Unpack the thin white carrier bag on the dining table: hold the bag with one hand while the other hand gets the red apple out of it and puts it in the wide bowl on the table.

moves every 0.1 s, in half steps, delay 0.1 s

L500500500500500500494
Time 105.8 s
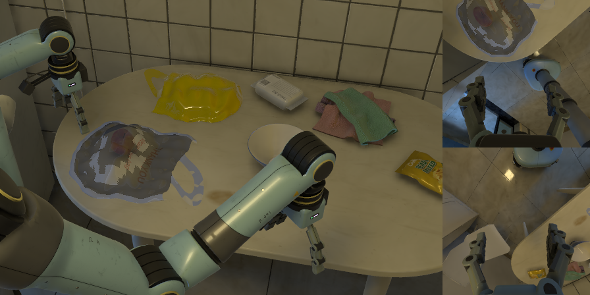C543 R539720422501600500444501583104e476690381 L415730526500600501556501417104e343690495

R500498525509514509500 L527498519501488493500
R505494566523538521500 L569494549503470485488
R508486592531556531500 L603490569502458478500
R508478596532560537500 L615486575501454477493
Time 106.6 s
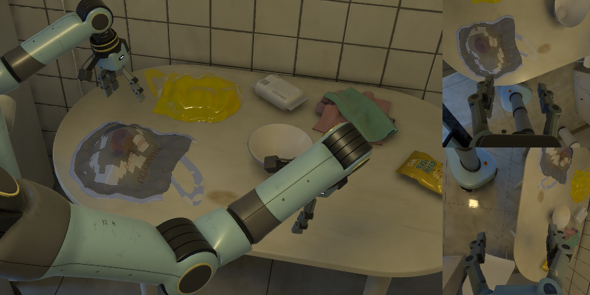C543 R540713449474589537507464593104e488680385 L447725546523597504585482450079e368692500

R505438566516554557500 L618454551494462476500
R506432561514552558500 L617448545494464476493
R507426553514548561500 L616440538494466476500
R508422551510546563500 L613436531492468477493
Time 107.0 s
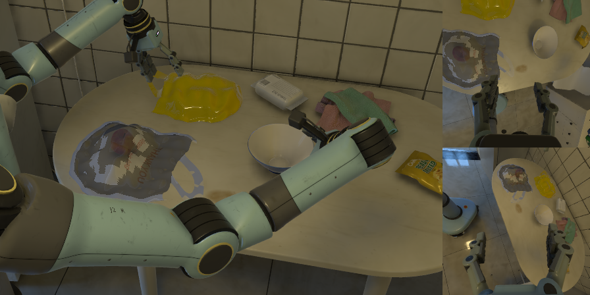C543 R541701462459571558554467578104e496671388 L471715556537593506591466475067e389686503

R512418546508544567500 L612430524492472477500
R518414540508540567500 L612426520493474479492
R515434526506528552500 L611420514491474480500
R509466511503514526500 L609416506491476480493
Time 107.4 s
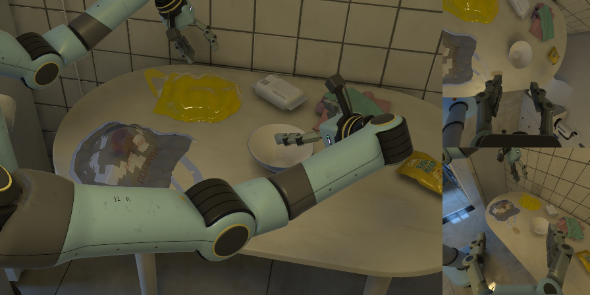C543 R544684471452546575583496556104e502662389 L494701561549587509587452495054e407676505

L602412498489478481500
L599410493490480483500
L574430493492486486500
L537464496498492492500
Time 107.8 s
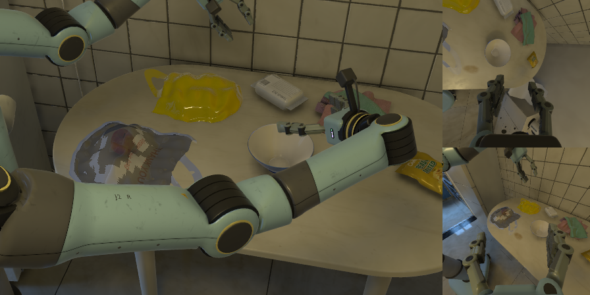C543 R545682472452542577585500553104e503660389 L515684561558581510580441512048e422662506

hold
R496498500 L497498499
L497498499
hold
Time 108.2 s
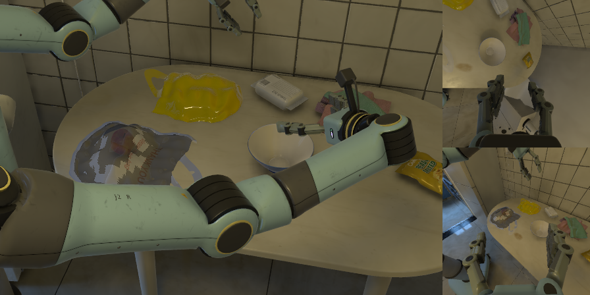C543 R544682472452542577585500553104e503660389 L517682561559580511579440514048e425658505

hold
hold
R497504499 L497502499
R499510498e500512500 L497510499e500510500
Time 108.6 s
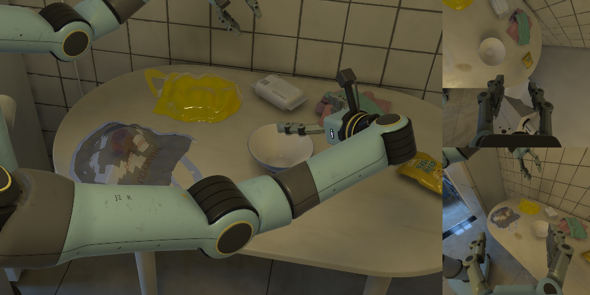C543 R545682472452542577585500553104e503661389 L518682561559580511579440514048e425659505

R500518500e500520500 L500518500e500518500
R500524500e500528500 L500524500e501526502
R500528500e500534500 L500528500e500532500
R499536498e499540498 L499536498e500540500
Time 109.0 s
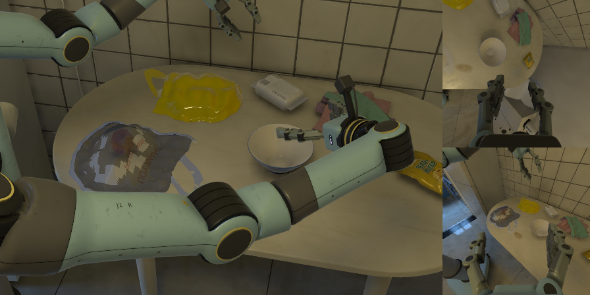C543 R545686472452542577585500553104e503664389 L518686561559580511579440514048e425662505

R499544498e500546500 L499544498e500544500
R500550500e500548500 L499550498e500548500
R500556500e500550500 L499556498e497550499
R498554501e500548500 L500554500e497550499
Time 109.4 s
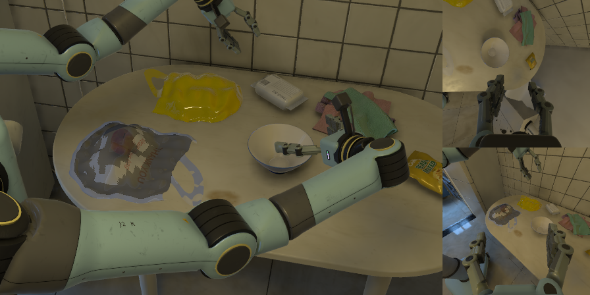C543 R545696472452542577585500553104e503673389 L518696561559580511579440514048e425671505

R497550499e499548498 L500550500e500548500
R499544498e499548498 L497544499e500546500
R499544498e499548498 L497544499e500546500
R500542500e500546500 L499542498e500544500
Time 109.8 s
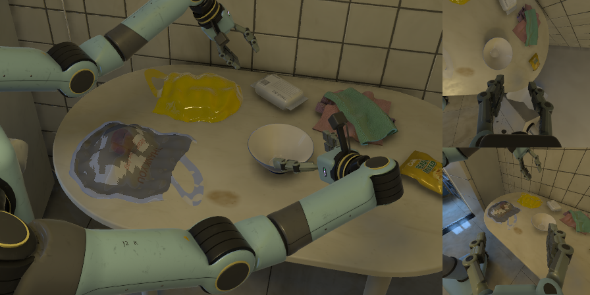C543 R545707472452542577585500553104e503683389 L517706561559580511579440514048e425681505

R498544501e500546500 L500544500e500544500
R500544500e500546500 L500544500e500544500
R499542498e499548498 L497542499e501546502
R499544498e499548498 L499544498e500546500
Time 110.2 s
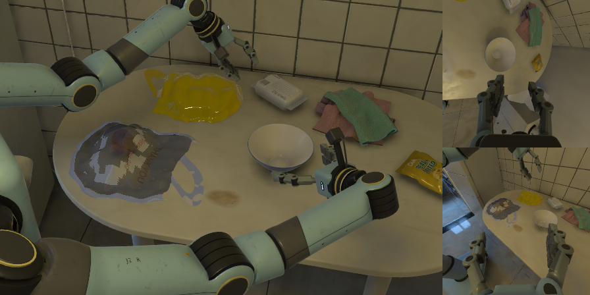C543 R545716472452542577585500553104e503692389 L518716561559580511579440514048e425690505

R499542498e500548500 L499542498e500544500
R500542500e500548500 L500542500e501544502
R500544500e500550500 L500542500e501546502
R498548501e500550500 L497548499e500548500
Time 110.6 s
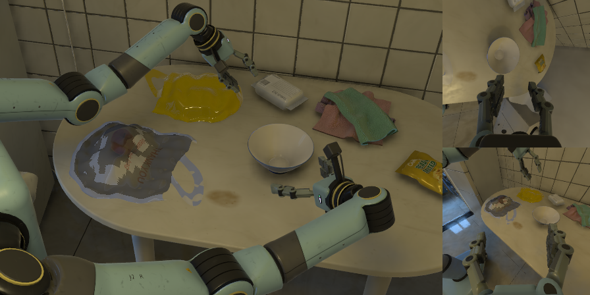C543 R545725472452542577585500553104e503702389 L518725561559580511579440514048e425700505

R497546499e500548500 L499546498e500548500
R499542498e500548500 L499542498e501546502
R499540498e502550499 L500540500e501544502
R500540500e500550500 L498540501e501546502
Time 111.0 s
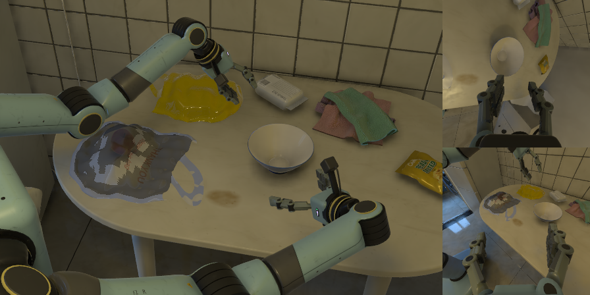C543 R544735472452542577585500553104e503712389 L518734561559580511579440514048e425710505

R500542500e500550500 L498544501e501548502
R500546500e500550500 L499546498e501550502
R499544498e500550500 L499544498e501548502
R499540498e500550500 L499540498e501546502
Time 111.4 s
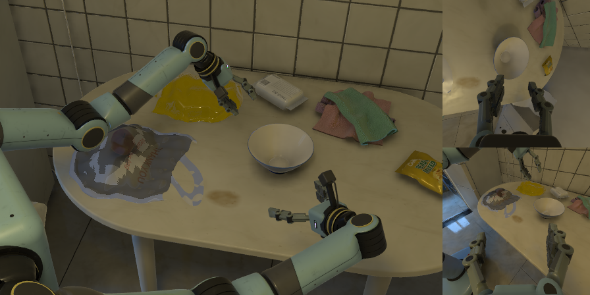C543 R545744472452542577585500553104e503722389 L518744561559580511579440514048e425720506

R500540500e500548500 L500540500e501546502
R500544500e500550500 L500544500e501548502
R500544500e500552500 L500544500e501548502
R499542498e500552500 L497542499e501548502
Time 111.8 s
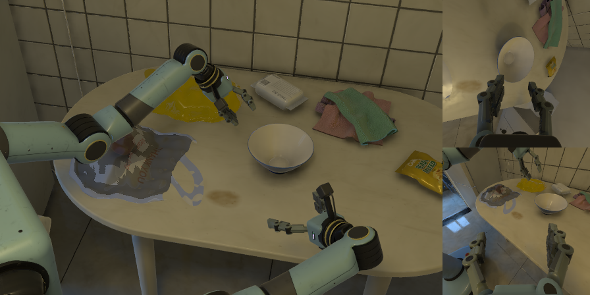C543 R545753472452542577585500553104e503732389 L518752561559580511579440514048e425730506

R497542499e500550500 L497540499e501548502
R498540501e500550500 L499540498e502546503
R500540500e500550500 L500542500e502546503
R500540500e502550499 L500540500e502546503
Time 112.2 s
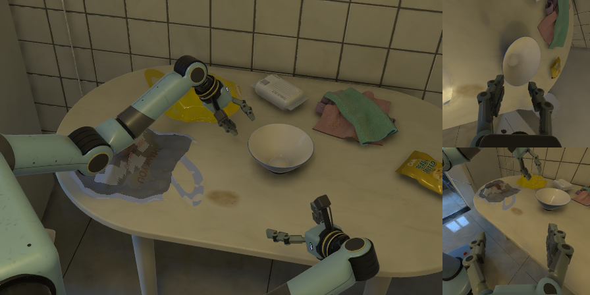C543 R544761472452543577585500553104e503743389 L518761561559580511579440514048e425740506

R499540498e502550499 L498540501500500500500e502548503
R499542498e502552499 L499542498e502548503
R499542498e502552499 L500542500e502550503
R500538500e502552499 L500538500e502548503
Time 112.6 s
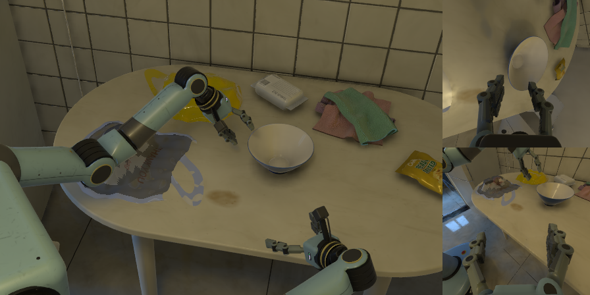C543 R545770472452543577585500553104e503753389 L518770561559580510579440514048e425750507

R500532500e502552499 L498530501e503548505
R500526500e503546501 L497526499e503542505
R497520499e502534499 L499518498e502530503
R497510499e500520500 L499510498e501516502
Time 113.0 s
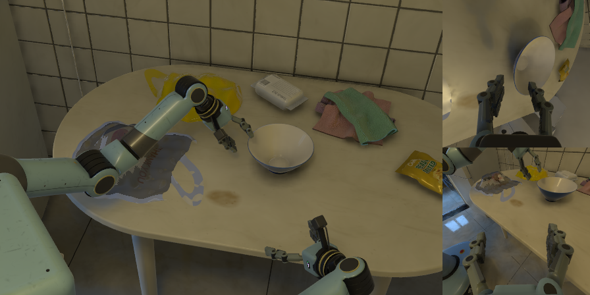C543 R545777472452543577585500553104e504764389 L517776561559580511579440514048e426760508

hold
hold
R500500500
L500502500
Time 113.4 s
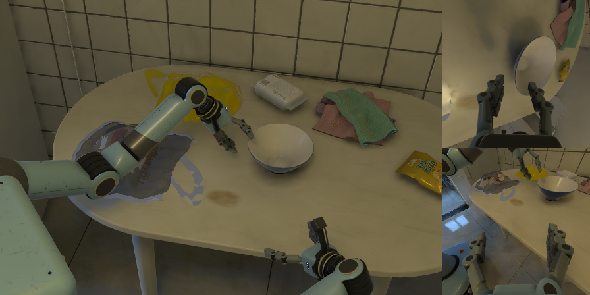C543 R544777472452542577585500553104e504766389 L517777561559580511579440514048e426762508

hold
L500502500500500500496
L510516501
L524534505501500497491
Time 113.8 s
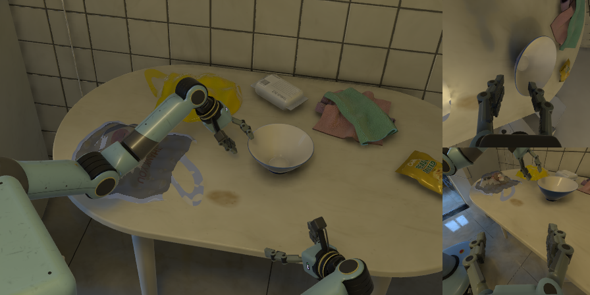C543 R544777472452542577585500553104e504766389 L518777561559580511579440514046e426762508

L532544507
L532544507501500497494
L531540506
L528538505501500497500
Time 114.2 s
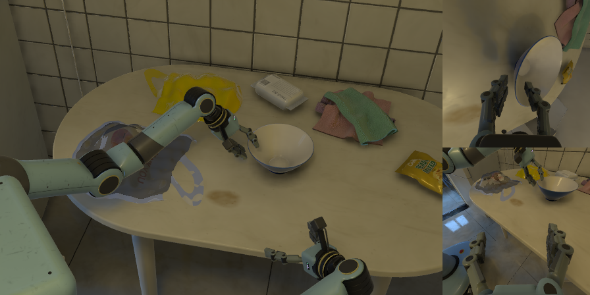C543 R544778472452543577585500553104e504766389 L524786563560579510578439514034e429759507

L518524504
hold
L500498500
L500498500500500500489
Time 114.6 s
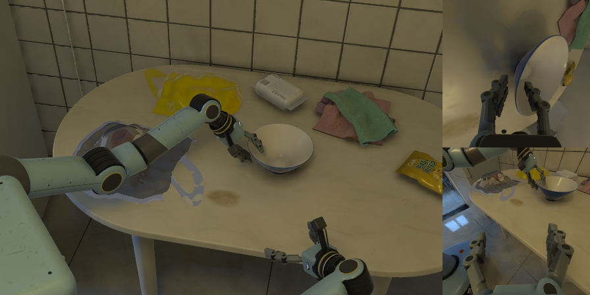C543 R544778472452542577585500553104e504766389 L527791563561579511577438514033e431757507

hold
hold
hold
L499498498500500500489
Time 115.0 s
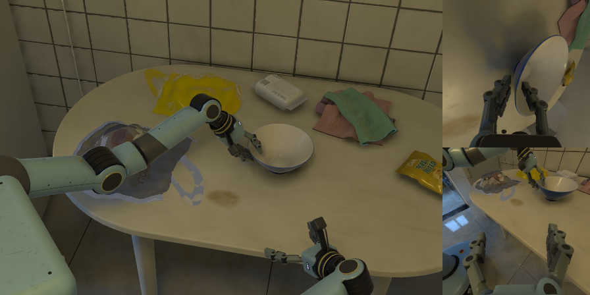C543 R544778472452542577585500553104e504766389 L527791563561579510577438514022e431756507

hold
hold
hold
L500498500502500499488
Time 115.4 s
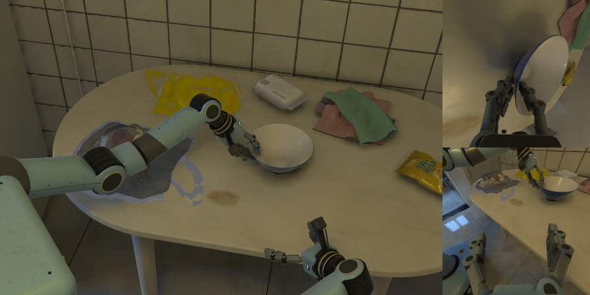C543 R544778472452542577585500553104e504766389 L527791563561579510578438514012e431756507

hold
L500500500500500500500
hold
hold
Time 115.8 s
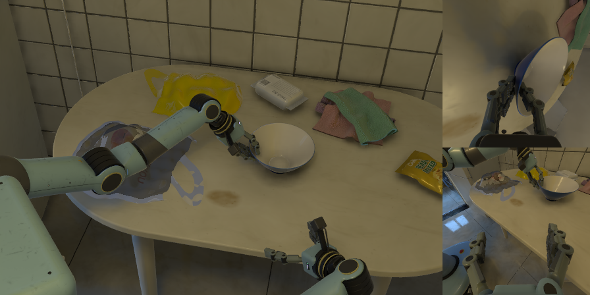C543 R544778472452542577585500553104e504766389 L527790563561578511577438514004e431757507

hold
L506496478
L516494454
L525492431
L529494422
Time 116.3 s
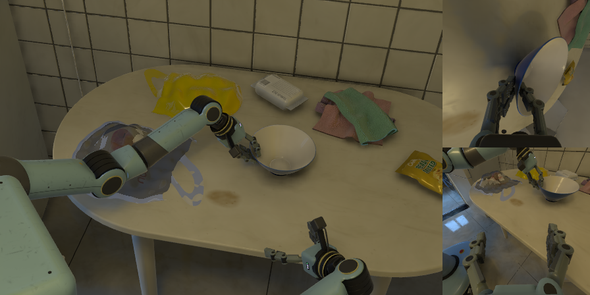C543 R544778472452543577585500553104e504766389 L528790560561579511577438514004e431759504

L531496416
L532496413
L533496411
L532496413
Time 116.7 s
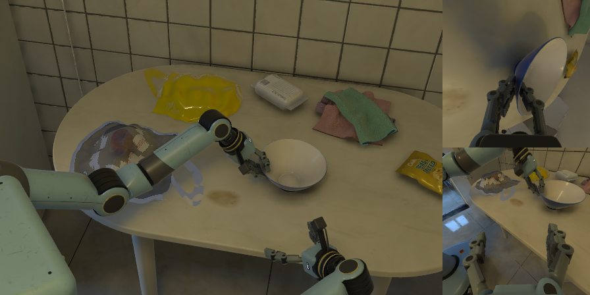C543 R544778472452542577585500553104e504766389 L535790543560579512578438514004e435764494

L528498420
L524500429499502498505
L521502443
L515504457500502500513
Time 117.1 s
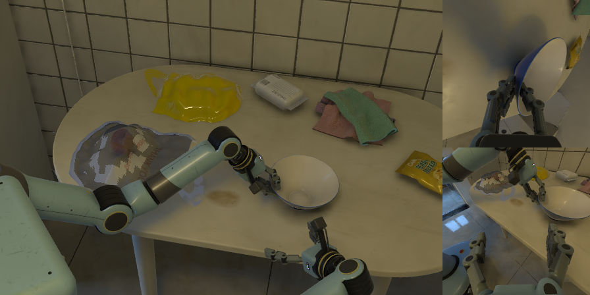C543 R544778472452542577585500553104e504766389 L541790527561579512577438514004e438766483

L508502477
hold
hold
L500498500499500498517
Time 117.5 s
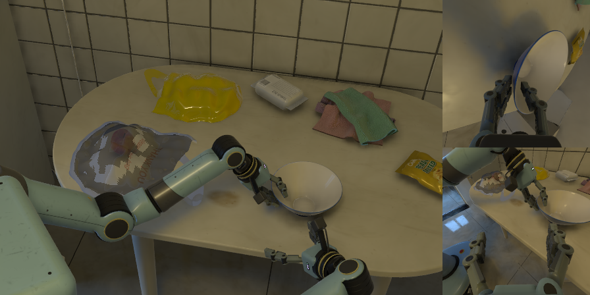C543 R544778472452542577585500553104e504766389 L543791521561579511578438514019e439767479

hold
hold
hold
hold
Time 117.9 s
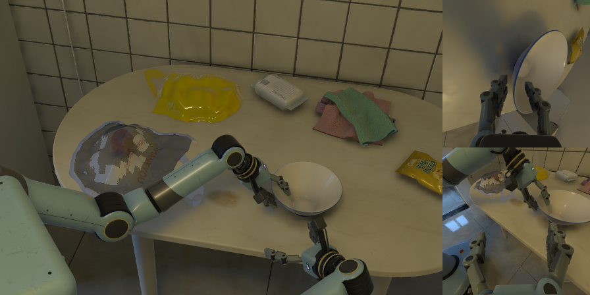C543 R544778472452542577585500553104e504766389 L543790521561578511577438514036e439767479

hold
L476472498
L452448497501500502500
L429440508505502504500
L415452525512504509505
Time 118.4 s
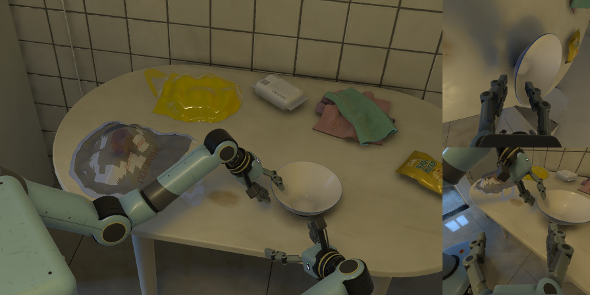C543 R544778472452542577585500553104e504766389 L536784521561578511577438513036e438769478

R500500500 L396466547519506514500
L383476561523508517508
L376478569524508519500
L376480569525508520503
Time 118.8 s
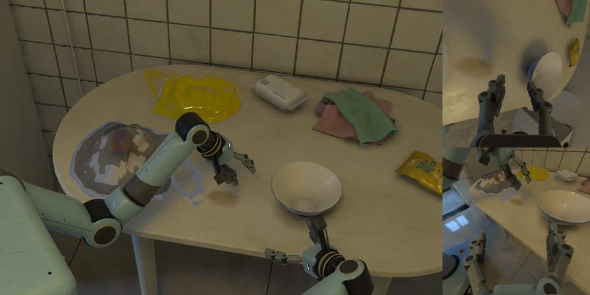C543 R544778472452542577585500553104e504766389 L515777531555581520583444501044e431776482

L376480569525508520500
L376482569525510520504
L373484569525508520500
L374488566523508521503
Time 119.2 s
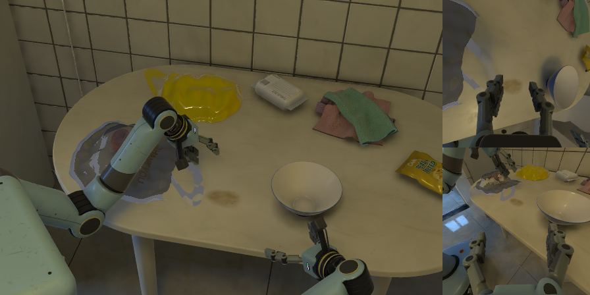C543 R544778472452542577585500553104e504766389 L490773545546583532589456487051e418780493

L375494563514508522500
L376500560503510521500
L375506559494508522500
L375510556488508520505
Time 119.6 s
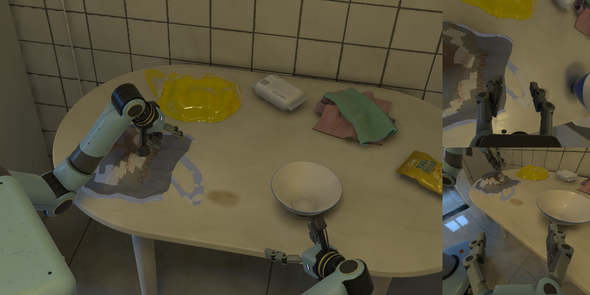C543 R544778472452542577585500553104e504766389 L465772557536586536593470478054e396780509

L376516553485508522500
L376518553483508523500
L378518552482508521500
L377518551484508520505
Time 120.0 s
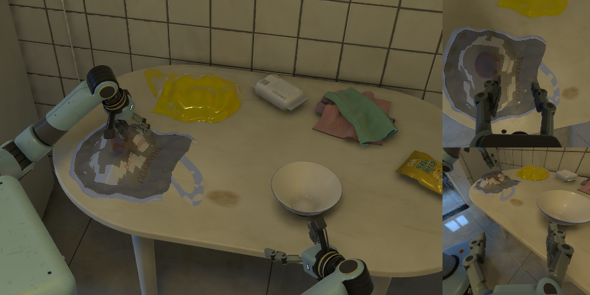C543 R544778472452542577585500553104e504766389 L440776568524594525595483475059e369768525

L377516551485508522500
L377516551485508522500
L379516550484506520500
L386516546486506519500
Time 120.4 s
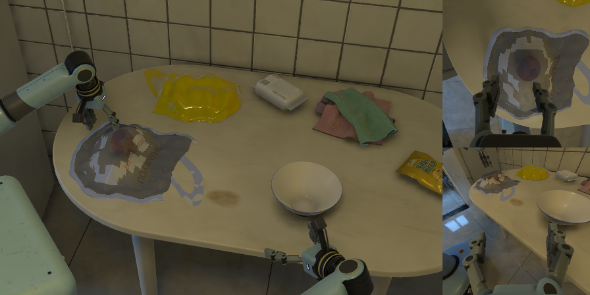C543 R544778472452542577585500553104e504766389 L415780579510599513596494471064e347750531

L425508530492504514500
L470502512498502505503
hold
hold
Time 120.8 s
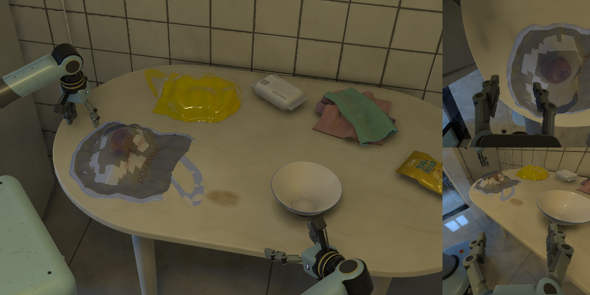C543 R545778472452542577585500553104e504766389 L403782584503600508595499469067e339740532

hold
hold
L503544498
L504586495503500501500
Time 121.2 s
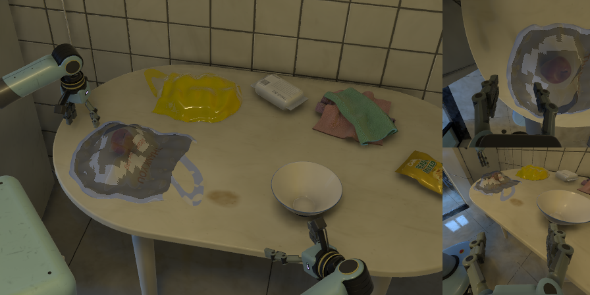C543 R544778472452542577585500553104e504766389 L403782584503600509595499469067e338739532

L504600495
L501580497
L501564497
L499552498
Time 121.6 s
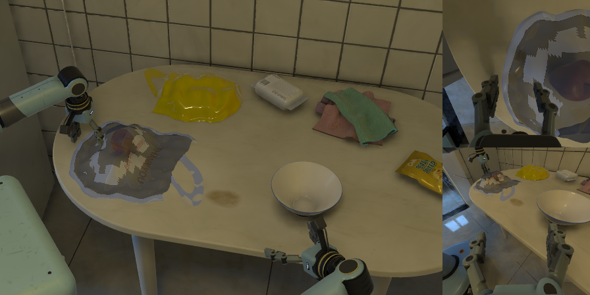C543 R544778472452543577585500553104e504766389 L404801584503600509595500469067e340750529

L499532498
hold
L499512498500500500497
hold
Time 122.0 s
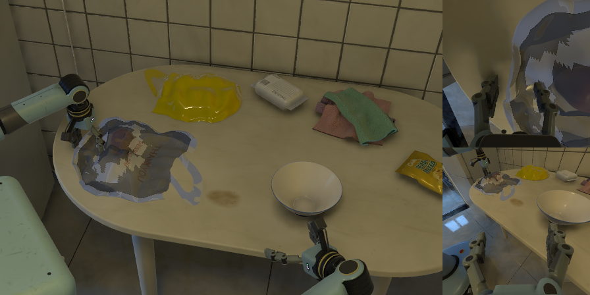C543 R544778472452542577585500553104e504766389 L404805584503599510595500469068e341753527

L499510498500500500500
hold
hold
hold
